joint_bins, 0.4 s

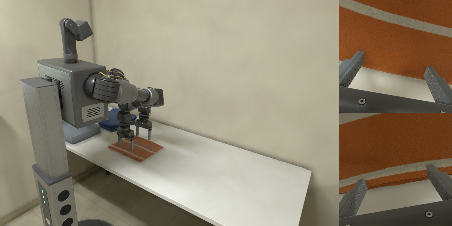R joints 72 -4 -114 97 -70 -24 3, 370 5 57, 6 1 -100, 15 -99 0, 98. L joints 80 -7 -127 58 -55 13 -11, 542 29 58, -7 -1 -100, -15 99 0, 99. Torso joints 865. Base. Camera -512 -1150 850, 70 62 -36, 67 -74 4

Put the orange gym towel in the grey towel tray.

120 128 123 111 138 128 112 221 117 123 124 112 133 126 121 222 128 128 128 128
